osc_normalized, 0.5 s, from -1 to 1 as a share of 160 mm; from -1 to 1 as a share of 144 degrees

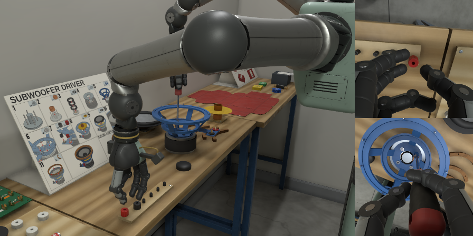R 549 -17 1094, -8 0 -100, 49 -87 -4, 23, tips 0 -11 146, 23 -1 142, 0 29 151, -23 3 139. L 431 465 922, -1 0 -100, 1 100 0, 18, tips 0 18 145, 23 -15 147, 0 -17 146, -23 20 108. Base. Camera -15 1076 1380, 43 -84 -32, -88 -47 3

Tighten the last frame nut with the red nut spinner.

[0.020, -0.014, -0.011, -0.001, 0.003, -0.426, 0.87, 0.000, 0.000, 0.000, 0.000, 0.000, 0.000, 0.000, 0.000, 0.000, 0.000, 0.000, 0.000, 0.000, 0.000, 0.000, 0.000, 0.000, 0.000, 0.72, 0.000, 0.000, 0.000, 0.000, 0.000, 0.000, 0.000, 0.000, 0.000, 0.000, 0.000, 0.000, 0.000, 0.000, 0.000]
